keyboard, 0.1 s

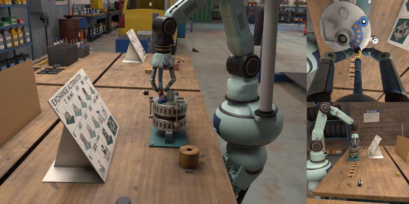R 43 344 1182, -1 100 -1, -92 0 40, 25, tips 0 -20 146, 17 10 147, -18 11 147. Base. Camera 536, 1 32 95, 100 -3 0

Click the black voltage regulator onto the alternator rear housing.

> r5 w1 z6 thumb 0 -6 0 index 6 3 0 middle -5 3 0
